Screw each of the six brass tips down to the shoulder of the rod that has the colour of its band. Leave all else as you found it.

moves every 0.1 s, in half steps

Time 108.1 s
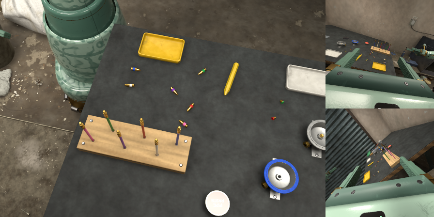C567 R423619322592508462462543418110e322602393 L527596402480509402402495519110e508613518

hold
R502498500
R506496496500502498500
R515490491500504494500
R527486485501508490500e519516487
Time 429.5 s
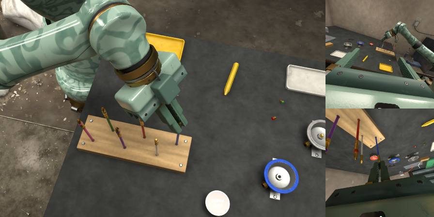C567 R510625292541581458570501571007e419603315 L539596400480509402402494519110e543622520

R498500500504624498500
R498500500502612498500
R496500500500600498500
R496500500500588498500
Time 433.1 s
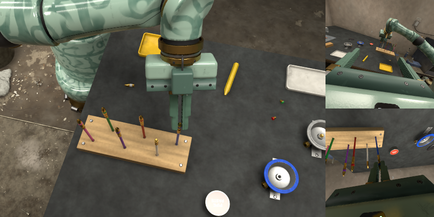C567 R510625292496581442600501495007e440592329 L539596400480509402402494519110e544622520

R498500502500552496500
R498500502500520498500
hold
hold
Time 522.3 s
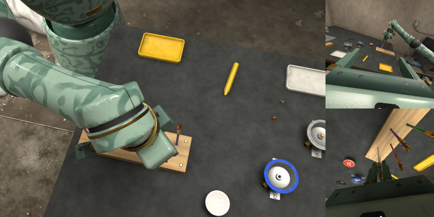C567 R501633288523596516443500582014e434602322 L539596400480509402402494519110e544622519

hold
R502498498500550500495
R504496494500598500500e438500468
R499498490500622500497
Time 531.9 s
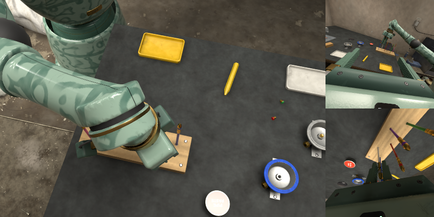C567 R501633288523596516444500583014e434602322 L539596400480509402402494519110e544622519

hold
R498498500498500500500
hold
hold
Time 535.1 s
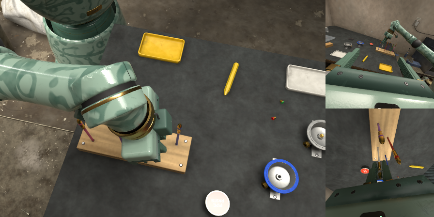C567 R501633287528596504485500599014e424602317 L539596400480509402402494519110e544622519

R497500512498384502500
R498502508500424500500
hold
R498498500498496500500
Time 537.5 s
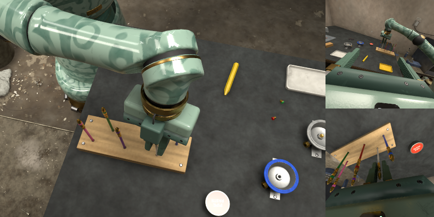C567 R498633285489596475592501460014e440591330 L539596400480509402402494519110e544622519

R508498500500374498500
R510496503500374498500
R510496503498376500500
R510498507498376500500
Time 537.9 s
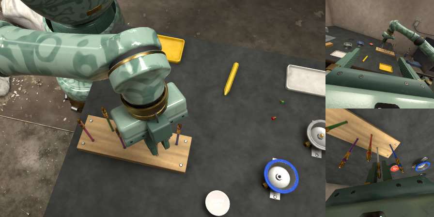C567 R501633285515596478582500557014e426593320 L539596400480509402402494519110e544622519

R506498506500376500500
R504500508500376500500
R503500510500376502500
R501500510498376502500
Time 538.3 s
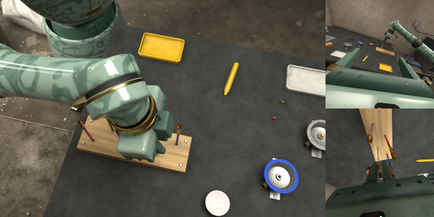C567 R502633287527596496518499598014e424601317 L539596400480509402402494519110e544622519

R499500510498378500500
R495500510498384500500
R498500508500426500500
R500500506500470500500
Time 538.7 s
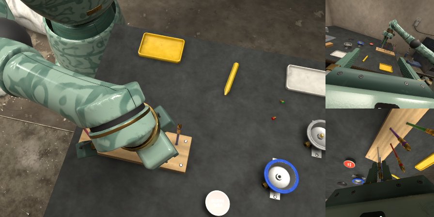C567 R501633288523596516444499583014e434602322 L539596400480509402402494519110e544622519

R498498502
hold
hold
hold
R502496496498550500495e463498478
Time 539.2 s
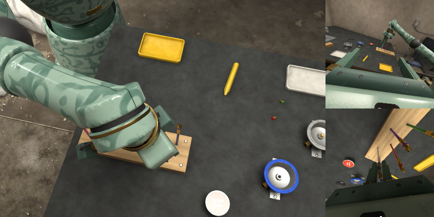C567 R501633288523596516443500582014e435602322 L539596400480509402402494519110e544622519

R502496492498600500500
R498498492500624498497
R498498492502626498500
R496498492502624498497
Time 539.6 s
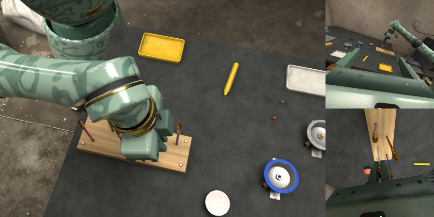C567 R502633287527596497507501600008e424600317 L539596400480509402402494519110e544622519

R494498494500624498500
R492498496500624498500e513458517
R492500498500624498500e529454528
R490500499500624500500
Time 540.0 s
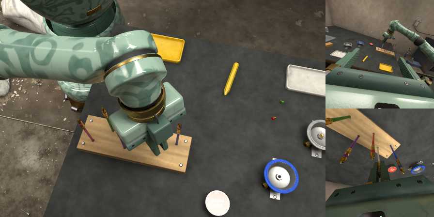C567 R500633284512596476588500547007e426592320 L539596400480509402402494519110e544622519

R490500501502626498500
R490500503502624498500
R492500506500616498500
R496500506498574500500
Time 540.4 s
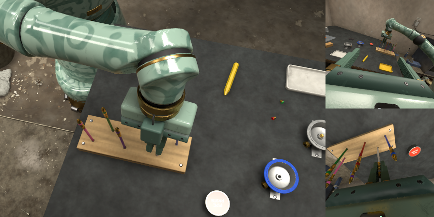C567 R498633284489596476592501462007e439590330 L539596400480509402402494519110e544622519

R500500504498528500500
hold
R502500504500500498500
hold
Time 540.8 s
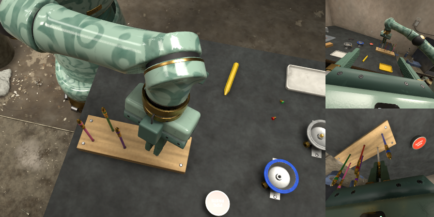C567 R498633285486596477587501450007e442591332 L539596400480509402402494519110e544622519

R502500504500490500507
R506500502500450500500
R508498498498406500500
R508496498498380498500
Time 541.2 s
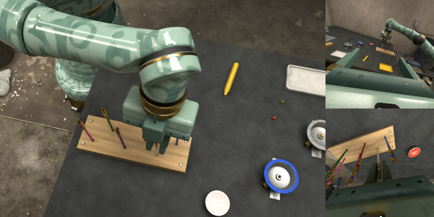C567 R499633285494596474598501482014e436590327 L539596400480509402402494519110e544622519

R508498500500374500500
R508498502500376500500e446524463
R508500504500378500500
R506498508500376500500
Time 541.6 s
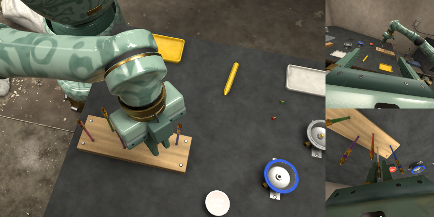C567 R501633285517596479576500565014e424594319 L539596400480509402402494519110e544622519

R506498508500374500500
R503500510498374500500
R501500510498376502500
R499500510498378502500
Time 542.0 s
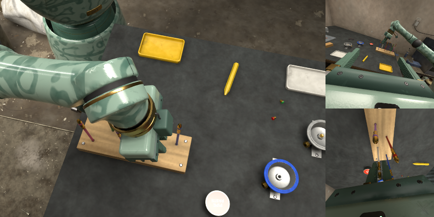C567 R502633287527596501496500600014e425602317 L539596400480509402402494519110e544622519

R499500512500384500500
R498502508500426500500
R498500504498472500500
hold
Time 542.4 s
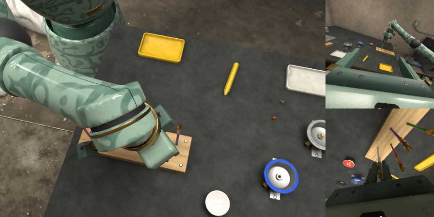C567 R502633288523596516444500583014e434602322 L539596400480509402402494519110e544622519

hold
R500498496500550500495
R500496492500600500500e442496469
R497498490502622500496e439486477
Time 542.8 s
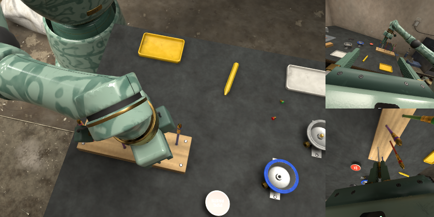C567 R502633287526596506475501597008e428602318 L539596400480509402402494519110e544622519

R498498492502624498497
R496498492502626498500
R494498492502624498500
R492500494500624498500
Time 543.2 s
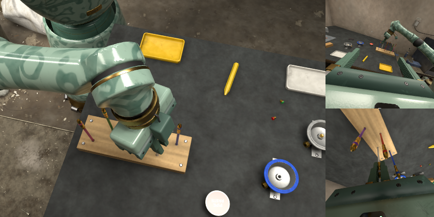C567 R501633286523596487550500586007e423597318 L539596400480509402402494519110e544622519

R490500495500624498500
R490500497502624498500
R490500499502624498500e556472541
R490500501500624498500e567482548
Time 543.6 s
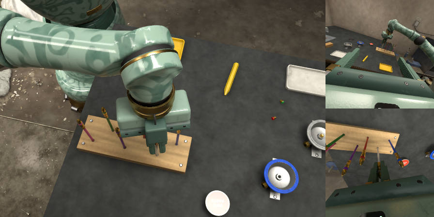C567 R499633284501596473600500503007e431590324 L539596400480509402402494519110e544622519

R490500503500614498500e573498548
R494500504500574498500
R498500502500530498500
hold
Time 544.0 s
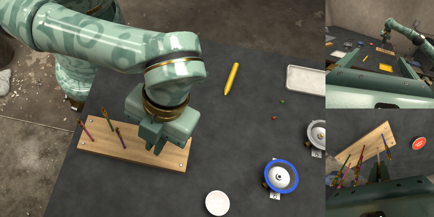C567 R498633285486596477587501450007e442590332 L539596400480509402402494519110e543622520

hold
R504500500500450500507
R508500498500400500500
R508498498498376498500
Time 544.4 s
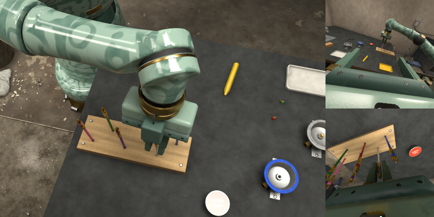C567 R499633285494596474598501481014e436590327 L539596400480509402402494519110e543622520

R510496501498372498500
R510498505500374500500
R508500506500378500500
R506500508500376500500
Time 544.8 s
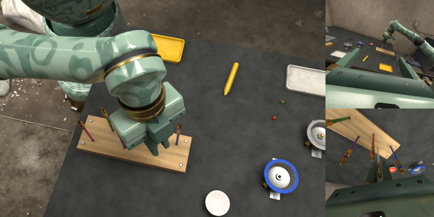C567 R501633285518596480576500565014e424595319 L539596400480509402402494519110e543622520

R504498508498376500500
R503498510498378502500
R501500510498376502500
R499500510500376502500
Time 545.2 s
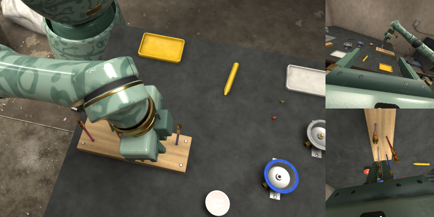C567 R501633287527596498508500600014e425602318 L539596400480509402402494519110e543622520

R497500510500382500500
R497500510500424500500
hold
R498498500498496500500
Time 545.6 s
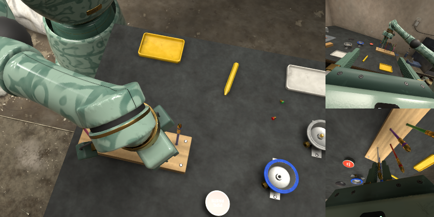C567 R501633288522596516443499582014e434602322 L539596400480509402402494519110e543622520

hold
hold
R502498498500550500495e463500478
R504498494500600500500
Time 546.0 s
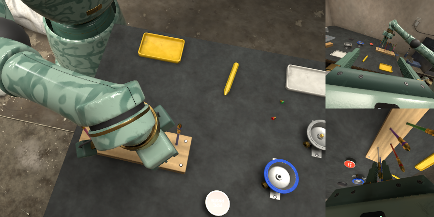C567 R502633288524596513454500589008e432602321 L539596400480509402402494519110e543622520

R500500492500624498497
R498498492502624498500
R496498492502624498500
R494498494500624498500e496460508
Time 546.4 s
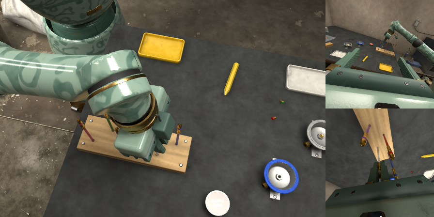C567 R502633286525596489541500591007e423599317 L539596400480509402402494519110e544622519

R492498496500622498500
R492498498502624498500
R490500499502624498500
R490500501500626498500
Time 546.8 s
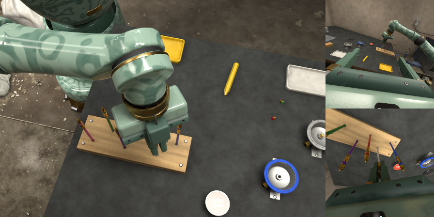C567 R500633284507596474596500527007e428591322 L539596400480509402402494519110e544622519

R490500503500626498500
R492500506500616498500
R496500506500574498500
R500498504500528498500
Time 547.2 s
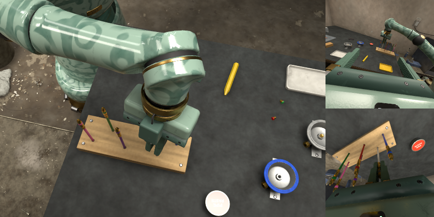C567 R498633285487596475589501455007e441591331 L539596400480509402402494519110e544622519

hold
hold
R506500502500450500507
R510500501500400500500e428486458
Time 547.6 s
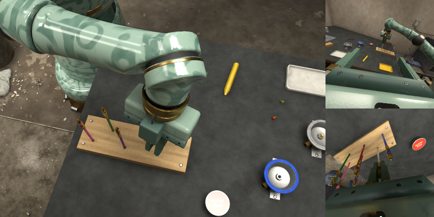C567 R498633285488596475592501461014e440591330 L539596400480509402402494519110e544622519

R508498498498376498500e417492449
R508496500500374498500
R510496505500374500500
R510500507500376500500
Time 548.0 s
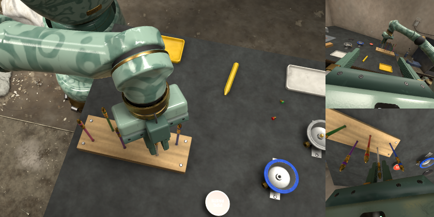C567 R500633285513596476588500547014e426592321 L539596400480509402402494519110e544622519

R508500506498376500500
R504498508498376500500
R501498510498378502500
R499500510500376502500
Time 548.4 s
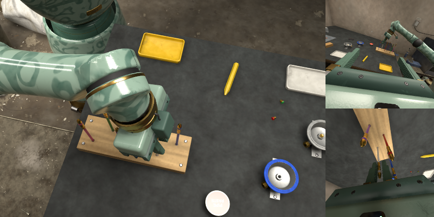C567 R502633287527596495519500598014e423600317 L539596400480509402402494519110e544622519

R499500510500376502500
R497500510500386500500
R497500510498426500500
R498500506498472500500
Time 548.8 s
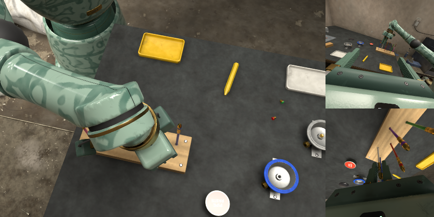C567 R501633288523596516445500584014e433602322 L539596400480509402402494519110e544622519

hold
hold
R502496494500550500495
R503496490500600500500e442494471
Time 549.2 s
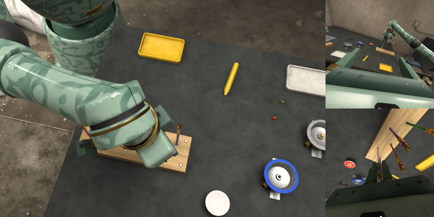C567 R502633288524596512454500589009e431602320 L539596400480509402402494519110e544622519

R501496490500622498497e439484475
R499498490500624498500
R497498490502624498497
R494498492502622498500
